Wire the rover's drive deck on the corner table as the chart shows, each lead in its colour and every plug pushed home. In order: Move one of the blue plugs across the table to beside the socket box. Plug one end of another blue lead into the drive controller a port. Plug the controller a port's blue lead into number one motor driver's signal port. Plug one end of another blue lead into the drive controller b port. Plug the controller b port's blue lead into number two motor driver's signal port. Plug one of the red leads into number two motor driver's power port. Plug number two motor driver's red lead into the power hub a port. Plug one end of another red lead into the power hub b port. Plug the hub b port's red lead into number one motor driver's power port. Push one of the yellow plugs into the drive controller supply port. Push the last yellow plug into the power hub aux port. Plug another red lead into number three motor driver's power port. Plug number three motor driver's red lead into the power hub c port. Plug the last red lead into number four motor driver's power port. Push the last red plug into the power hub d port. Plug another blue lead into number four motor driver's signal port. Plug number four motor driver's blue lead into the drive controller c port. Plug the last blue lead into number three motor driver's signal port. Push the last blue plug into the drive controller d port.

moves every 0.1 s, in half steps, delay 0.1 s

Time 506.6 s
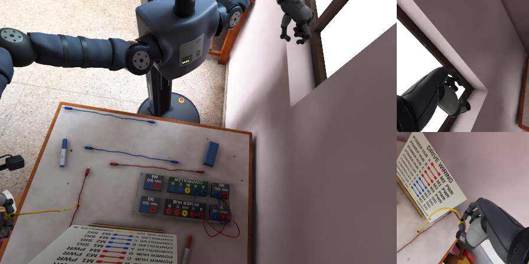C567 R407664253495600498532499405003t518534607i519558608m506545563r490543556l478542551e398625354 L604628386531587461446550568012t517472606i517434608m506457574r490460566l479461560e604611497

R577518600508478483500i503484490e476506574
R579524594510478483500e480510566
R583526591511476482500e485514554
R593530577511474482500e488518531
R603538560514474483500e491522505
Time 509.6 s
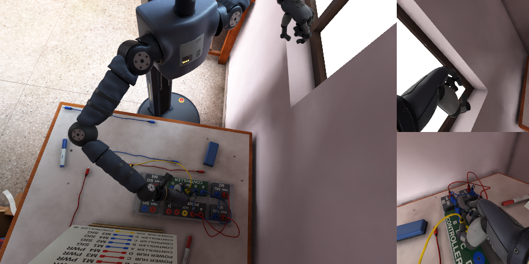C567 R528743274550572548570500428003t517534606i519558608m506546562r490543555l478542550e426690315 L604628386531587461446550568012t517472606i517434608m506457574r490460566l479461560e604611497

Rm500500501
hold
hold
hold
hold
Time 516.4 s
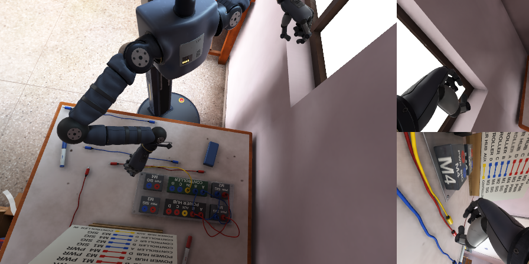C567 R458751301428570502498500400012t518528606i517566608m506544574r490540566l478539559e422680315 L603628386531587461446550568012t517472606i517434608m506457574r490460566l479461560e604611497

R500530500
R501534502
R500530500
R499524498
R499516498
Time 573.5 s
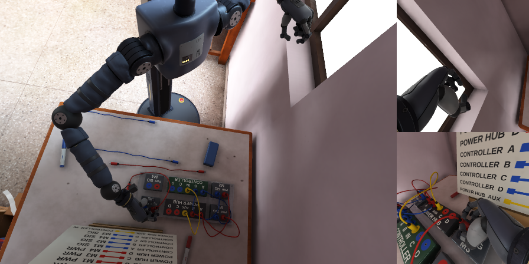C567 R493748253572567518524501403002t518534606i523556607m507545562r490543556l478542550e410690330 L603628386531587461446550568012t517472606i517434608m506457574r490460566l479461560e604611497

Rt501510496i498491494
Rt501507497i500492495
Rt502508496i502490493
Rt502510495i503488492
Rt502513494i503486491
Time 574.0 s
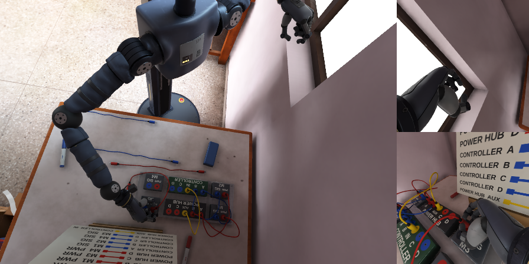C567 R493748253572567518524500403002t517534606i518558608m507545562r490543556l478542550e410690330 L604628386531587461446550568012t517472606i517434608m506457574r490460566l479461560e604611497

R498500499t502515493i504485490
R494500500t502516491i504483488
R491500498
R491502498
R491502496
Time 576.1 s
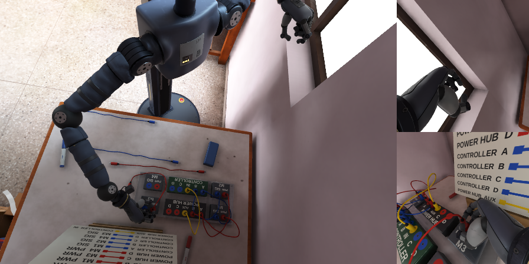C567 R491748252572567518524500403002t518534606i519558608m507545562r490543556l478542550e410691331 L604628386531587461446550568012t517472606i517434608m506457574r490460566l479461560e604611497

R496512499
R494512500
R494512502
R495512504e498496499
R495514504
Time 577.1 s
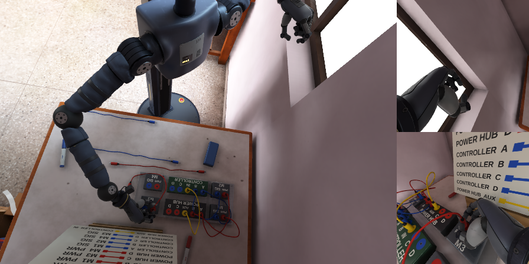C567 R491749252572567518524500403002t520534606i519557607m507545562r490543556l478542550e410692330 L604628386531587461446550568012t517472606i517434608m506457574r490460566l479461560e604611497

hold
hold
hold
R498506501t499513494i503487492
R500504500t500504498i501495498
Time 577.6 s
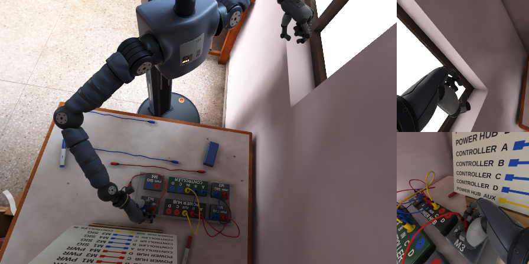C567 R491750252572567518524500403002t520534606i519557607m507545562r490543556l478542550e410692330 L604628386531587461446550568012t517472606i517434608m506457574r490460566l479461560e604611497

R500502500t500499500i500501500
R498500501t500498500i500502500
Rt500496501i500503500
Rt500496500i500503500
R502496501498500509500
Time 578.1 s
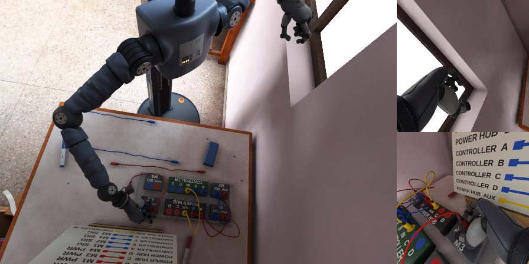C567 R490750252572567518524500403007t520531606i518560607m507545562r490543556l478542550e410691330 L603628386531587461446550568012t517472606i517434608m506457574r490460566l479461560e604611497

R502492501495500518500t499500500i499503500m500499503r500499502l500499501
R501488502494500523500m500499506r501496504l501498505
R501490502494500523500t498501500r500499505l500498504
R500490500494500521500m500500506r500499503l501498506
R498492501495500518500m499500506r500500506l500500503
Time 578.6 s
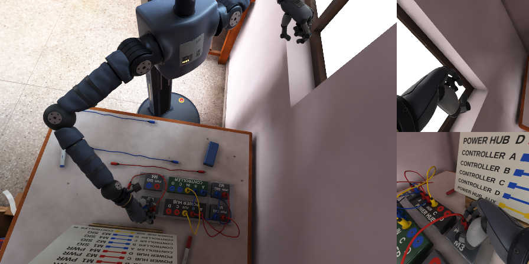C567 R490748252558580515524500403009t518530606i518564607m507544569r490541560l478540555e409677325 L604628386531587461446550568012t517472606i517434608m506457574r490460566l479461560e604611497

R498494501498500513500l500500503
R500498500r500499504l500500502
Rm500500502r500500502
hold
R500498500t500498500i500502500l501500501
R498490501
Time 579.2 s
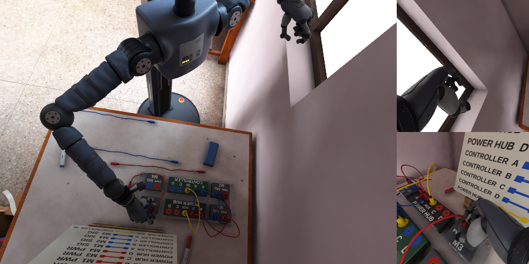C567 R490748252553584514524500403009t518530606i518564607m506543574r490540566l478540559e410675324 L603628386531587461446550568012t517472606i517434608m506457574r490460566l479461560e604611497

R494478500
R482462497
R473446493499498502500
R475434501496490514500
R482430511491480528500
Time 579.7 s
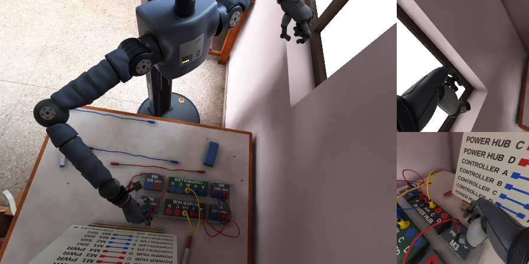C567 R486738251551585514525500403012t518528606i518566607m506544574r490540566l479540559e407663324 L603628386531587461446550568012t517472606i517434608m506457574r490460566l479461560e604611497

R485424519486474539500
R482426524484472544500
R475440530479472544500
R471458537477470542500
R463484546476470540500
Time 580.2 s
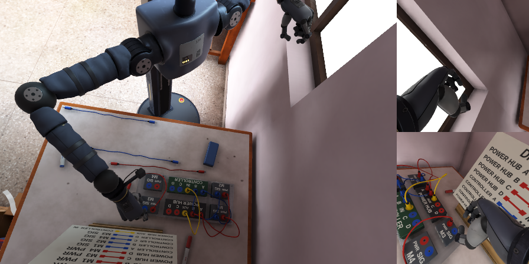C567 R480722256519598509545499411012t518528606i518566607m506544574r490540566l479540559e407646326 L604628386531587461446550568012t517472606i517434608m506457574r490460566l479461560e604611497

R461504551476470538500
R463526550473472537500
R463544546471472536500
R466558541468472534500
R469568538466472533500
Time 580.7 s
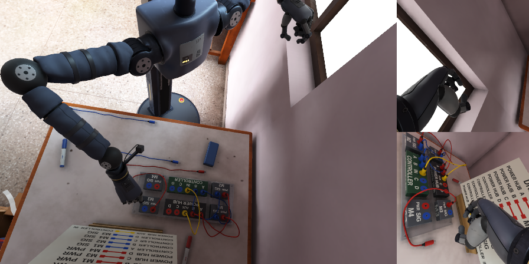C567 R467726269481596481569500428012t518528606i518566607m506544574r490540566l479540559e405635333 L604628386531587461446550568012t517472606i517434608m506457574r490460566l479461560e604611497

R474574533463470531500
R479576529463470530500
R483570526466474525500
R488562522468478520500
R490548515475482516500
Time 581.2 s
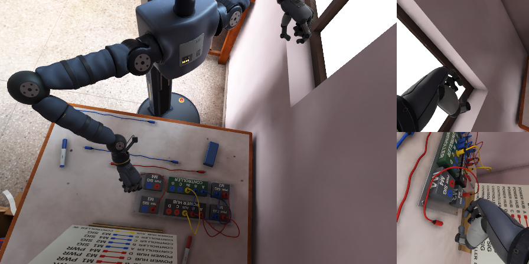C567 R461745276468578447585499447012t518528606i518566607m506544574r490540566l479540559e403649331 L604628386531587461446550568012t517472606i517434608m506457574r490460566l479461560e604611497

R493534510482486511500
R495518506
R499506502496498501500
hold
hold
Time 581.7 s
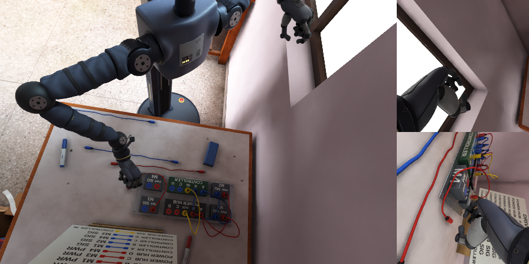C567 R459751278468570436589499454012t518528606i518566607m506544574r490540566l479540559e403653329 L603628386531587461446550568012t517472606i517434608m506457574r490460566l479461560e604611497

R499518498501502502500
R501534498501506502500
R501542498
R500536500
R498528501
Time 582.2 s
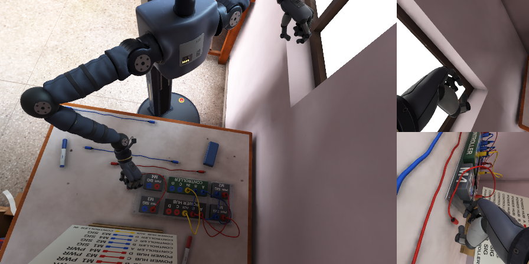C567 R459757277465569437588500452012t518528606i518566607m506544574r490540566l479540559e405660327 L603628386531587461446550568012t517472606i517434608m506457574r490460566l479461560e604611497

R500520500
R500514500
R500510500
hold
hold
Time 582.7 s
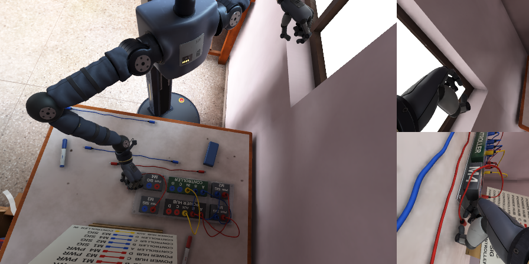C567 R459762277465569437588500452012t518528606i518566607m506544574r490540566l479540559e406663326 L603628386531587461446550568012t517472606i517434608m506457574r490460566l479461560e604611497

R501502502t500504501i500496501
R500504500
Rt500504500i500495500
Ri501495500
Rt501502500i501494500
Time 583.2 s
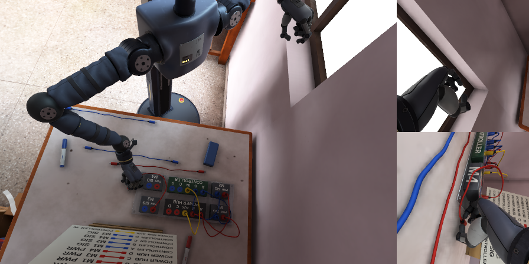C567 R459762277466569437588500452006t517532606i518562608m506544574r490540566l479540559e406663326 L604628386531587461446550568012t517472606i517434608m506457574r490460566l479461560e604611497

hold
Rt501500500i500499499
Rt500505497i501493496m500500498r500500499l500500499
Rt501512493i502487492m500500497r500500497l500500497
Rt502516491i503483490m500500497
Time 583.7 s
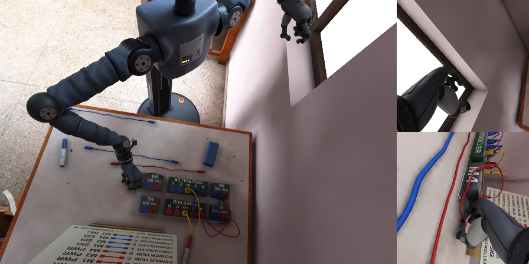C567 R459762277466569437588500452002t517534605i518560607m506544573r490540565l479540558e406663326 L604628386531587461446550568012t517472606i517434608m506457574r490460566l479461560e604611497

Rm500500497r500500497
Rt502516491i504483490m500500497r500500497l501501498
Rm500500497l501501498
Ri502483489m500500497r500500497l501501498
Rm500500497r500500497l500500498
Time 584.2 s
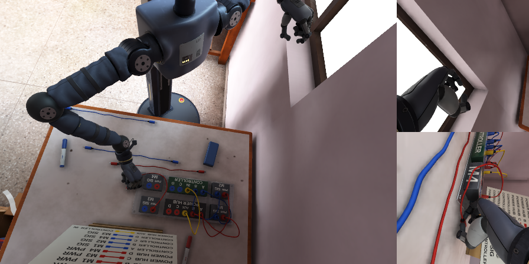C567 R459762277465569437588500452002t518535605i518559608m506544568r490540561l479541555e406663326 L603628386531587461446550568012t517472606i517434608m506457574r490460566l479461560e604611497

R501494502
R501480502502502501500m500500497r500501497l500500498
R501462496503508497500t501515492i502483490m500500497l500501498
R502448493504514493500t501511495i501487493
R504436491511526486500t500506497i500492495m500501498r499501498l500501498
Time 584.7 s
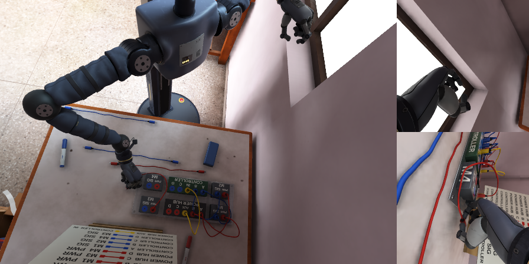C567 R459755277464572440585499447002t518535606i519559608m506544564r490541557l479541552e404658327 L603628386531587461446550568012t517472606i517434608m506457574r490460566l479461560e604611497

R504430486515536479500t501506497
R506426484516542475500r499501499
R510424483517544474500r500502500
R514424483517544474500
R518424482516544475500
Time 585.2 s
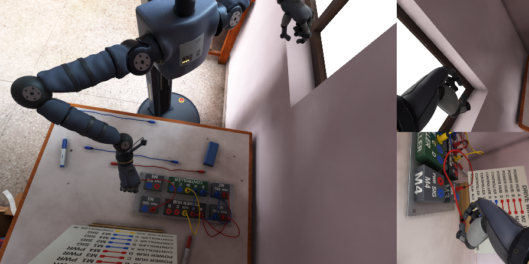C567 R461738274463585463562493422003t518534606i518559608m506545563r490543556l478542550e402649331 L603628386531587461446550568012t517472606i517434608m506457574r490460566l479461560e604611497

R522424481514544475500
R526424482514546475500
R530426481513546473500
R532426480513544471500
R534430482511544472500
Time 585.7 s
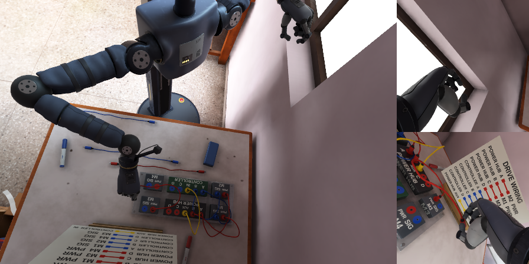C567 R469716269478597490519494402003t518534606i518559608m506545562r490544556l478542550e403651330 L603628386531587461446550568012t517472606i517434608m506457574r490460566l479461560e604611497

R537432483506544471500
R542438481504546472500t500509496i502491495l500500501
R546442478502546470500t500507497i502492496
R549448475500544471500t500509496i502491495
R550454473497544470500t500510495i502489494e551546454
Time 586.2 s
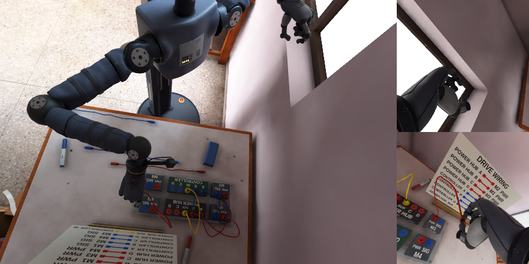C567 R480701265500600497481498402003t518534606i519559608m506545562r490544556l478542551e408661323 L603628386531587461446550568012t517472606i517434608m506457574r490460566l479461560e604611497

R556466469493544469500t501512493i502487492e559542454
R560476462489544470500t501514493i502486491e566542454
R566496454485542469500t502516491i503484489e567548460
R572516446480540468500i502483489e567546466
R570548448478534467500t502516491
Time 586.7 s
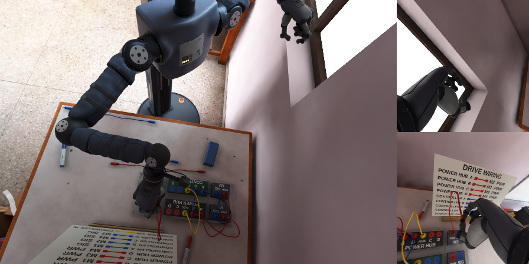C567 R499695253528594481441501419002t518534606i518559608m506545562r490544556l478542551e428675309 L604628386531587461446550568012t517472606i517434608m506457574r490460566l479461560e604611497

R567574451473526466500
R557598467473518470500
R545614483474508474500
R532622501477502480500
R523622514481498485500e495548524
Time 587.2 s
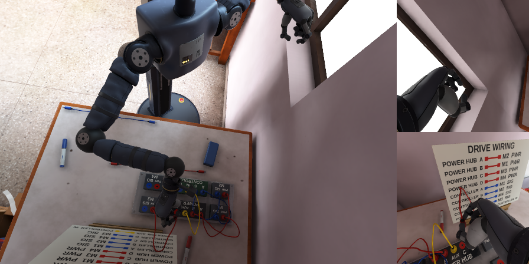C567 R514720244546578457430501429002t518534606i519559608m506545562r490544556l478542551e434690311 L604628386531587461446550568012t517472606i517434608m506457574r490460566l479461560e604611497

R514610521486498489500e496540522
R507594523492498494500e500536521
R503572518495498497500t501516491i503484489e501528516
R500550508t500511494i502488492r500500499l500500499e503518510
R499528502t500506497i501492495m500501499
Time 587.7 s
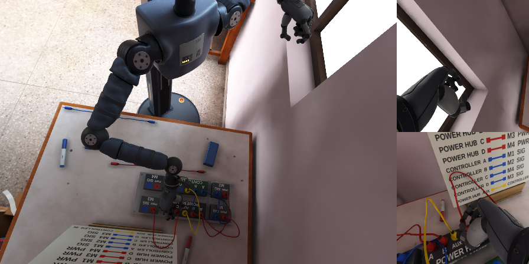C567 R516743248551571452431500428002t518534606i518559608m506545562r490544556l478542551e434699315 L603628386531587461446550568012t517472606i517434608m506457574r490460566l479461560e604611497

hold
hold
R500498500m500500501l501500501
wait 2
R500506500
R500512500
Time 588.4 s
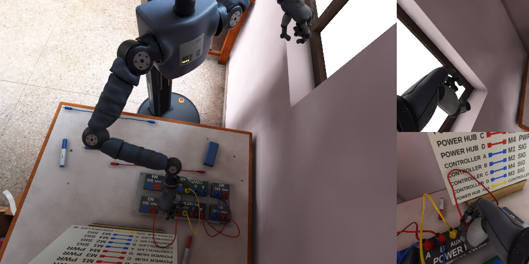C567 R516744248551571452431500428003t518534606i518559608m506546563r490543555l478542551e435699316 L603628386531587461446550568012t517472606i517434608m506457574r490460566l479461560e604611497

R499514502
R501510502
R500510500
R500510500
hold
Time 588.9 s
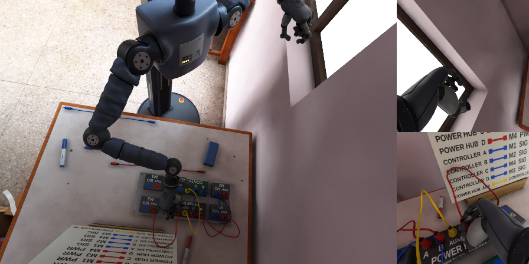C567 R516747248551571452431500428003t518534606i518559608m506546563r490543555l478542551e435701316 L603628386531587461446550568012t517472606i517434608m506457574r490460566l479461560e604611497

hold
Rt500509496i502491495
Rt500511494i502489493
Rt501513493i503487491
R501504502t501515492i503485490
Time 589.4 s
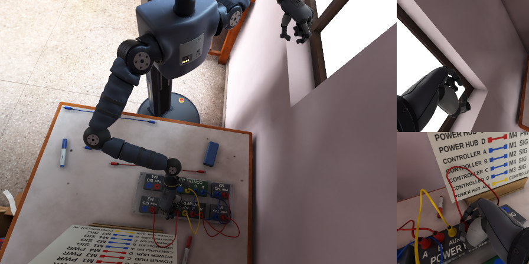C567 R516747248551571452431500428003t518534606i518559608m506546563r490543555l478542551e435701316 L603628386531587461446550568012t517472606i517434608m506457574r490460566l479461560e604611497

Rt502517491i504483489
R499508504t501517491
R499510502
R498512501502500499500
R500514500
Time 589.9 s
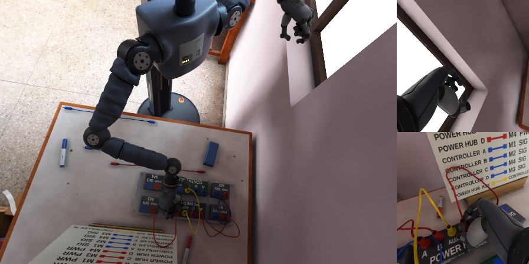C567 R516748248551571451431500428003t518534606i518559608m506546563r490543555l478542551e435701316 L603628386531587461446550568012t517472606i517434608m506457574r490460566l479461560e604611497

R499514502
R499514504
R501514504
R505514503
R504516501
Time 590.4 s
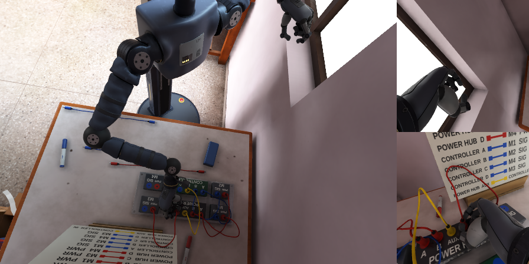C567 R516748249551571451431500428003t519534606i518559608m506546563r490543555l478542551e435701317 L603628386531587461446550568012t517472606i517434608m506457574r490460566l479461560e604611497

R504516499
hold
R501510502
hold
hold
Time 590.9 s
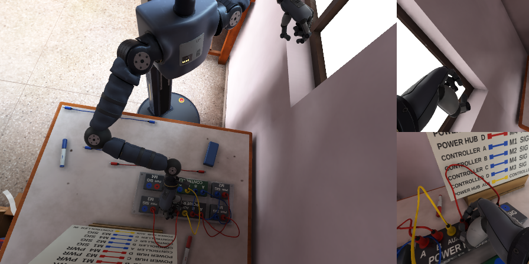C567 R516749248551571451431500428003t519534606i518558607m506546563r490543555l478542551e435702317 L603628386531587461446550568012t517472606i517434608m506457574r490460566l479461560e604611497

R501508502t500509495i502491495
R500506500t500501500i500499500
Rt500498500i500501500
R500500500t499497500i499503500
R500486500t500496500i500504500
R497470503t499493501i499508500m500499503r500499502l500499501
R485454513t499495500m500499506r500496504l501497503
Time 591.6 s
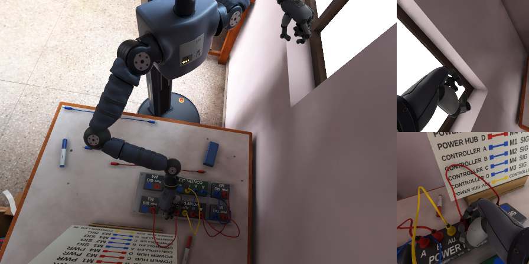C567 R516747249551572452431500428010t518529606i518563608m506545563r490543556l478542551e434701316 L604628386531587461446550568012t517472606i517434608m506457574r490460566l479461560e604611497

R474440524r500499505l500499504e463460496
R464420533m500500506r500497505l500499503e451444497
R463406536500498500500m500500505r500500506l500501504e448436501
R478424525503482503500m500499505l501499505
R495452512507466508500r500501503
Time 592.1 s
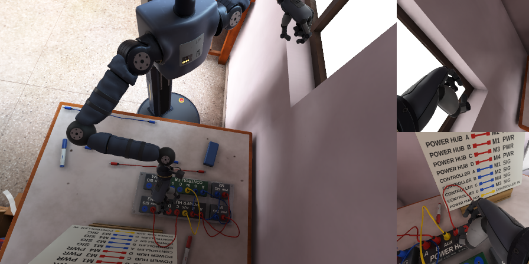C567 R508729256551572453432500426015t518526606i517568608m506544572r490540563l478540556e425690316 L603628386531587461446550568012t517472606i517434608m506457574r490460566l479461560e604611497

R506464505508454512500r500500502
R507462504508448514500
R507460504509446516500
R506460507507446517500
R508460506504448515500
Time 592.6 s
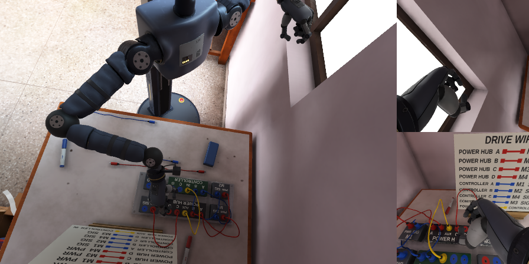C567 R510719259556581483470500405014t517526606i517568608m506543574r490540566l479539559e415675318 L603628386531587461446550568012t517472606i517434608m506457574r490460566l479461560e604611497

R508460506503448516500
R510462507501446516500
R511464509499446517500
R514466511496446516500
R516468512496446516500
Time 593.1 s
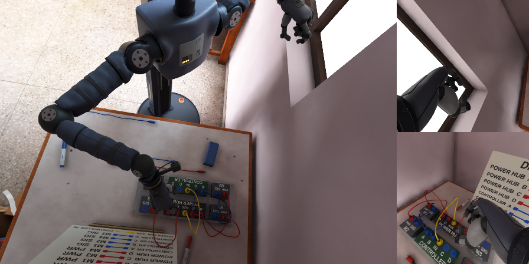C567 R512708262543590510523500403014t517526606i517568608m506543574r490540566l479539559e414668318 L603628386531587461446550568012t517472606i517434608m506457574r490460566l479461560e604611497

R517474516494446516500
R523480520492446517500
R526486526490448515500
R529492529488448516500
R533498534486448515500
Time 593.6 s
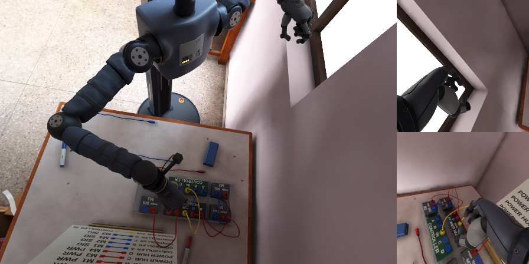C567 R517704267524595519562500422014t517526606i517568608m506543574r490540566l479539559e419671314 L603628386531587461446550568012t517472606i517434608m506457574r490460566l479461560e604611497

R535498536486448515500e532512480
R536500537483448513500
R536498539481450512500
R537500541480450510500
R536502539479450508500
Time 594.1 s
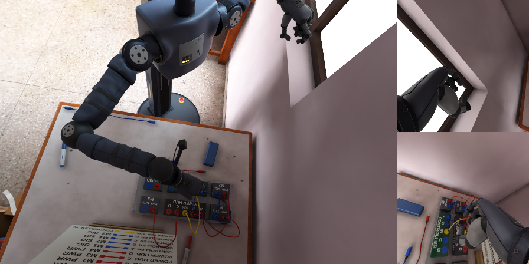C567 R526703277505599510591500459014t517526606i517568608m506543574r490540566l479539559e428675309 L603628386531587461446550568012t517472606i517434608m506457574r490460566l479461560e604611497

R536508537479450506500
R533512534478450504500
R527522530477450500500
R522530525477450498500
R517540522478450496500
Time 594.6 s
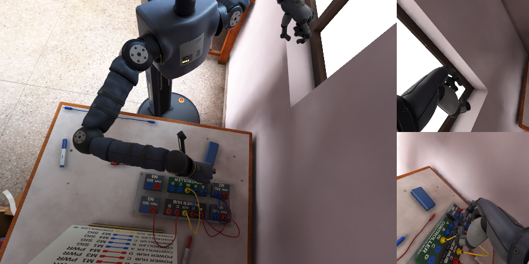C567 R535708286501599488600500509014t517526606i517568608m506543574r490540566l479539559e436680306 L604628386531587461446550568012t517472606i517434608m506457574r490460566l479461560e604611497

R514544519478450496500
R513550517479450494500
R513552515478450490500
R510556514478450488500
R510558514477452486500
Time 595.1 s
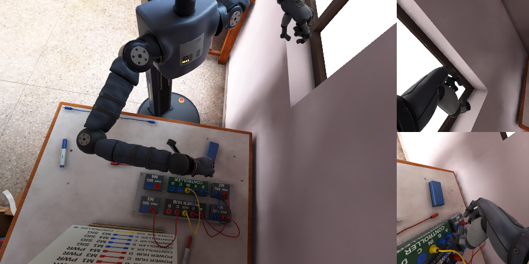C567 R539721289518594472585500553014t517526606i517568608m506543574r490540566l479539559e436686308 L604628386531587461446550568012t517472606i517434608m506457574r490460566l479461560e604611497

R511564516478454481500
R511570518477454478500e490526515
R511576518476456476500
R511578518478458473500
R511572516482462474500
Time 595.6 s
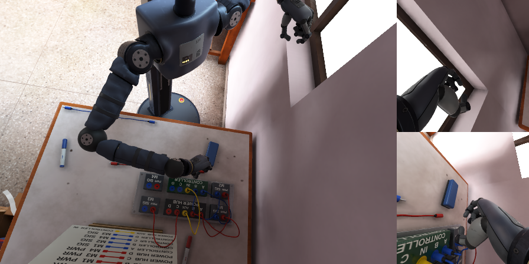C567 R543740294549581467557500582014t517526606i517568608m506543574r490540566l479539559e434694313 L603628386531587461446550568012t517472606i517434608m506457574r490460566l479461560e604611497

R510562514484468475500
R509544510490478480500
R506530507494486487500
R503514503496492495500
hold
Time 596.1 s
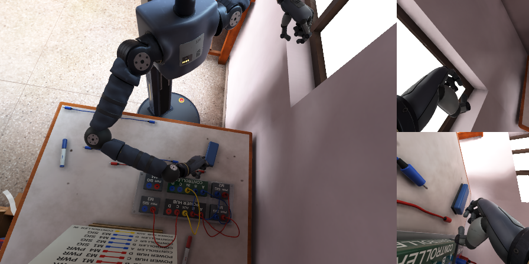C567 R546750296566570471540500592014t517526606i517568608m506543574r490540566l479539559e435702317 L603628386531587461446550568012t517472606i517434608m506457574r490460566l479461560e604611497

hold
R500520500i500499500
R499538498500498500500
R500544500
R499538498
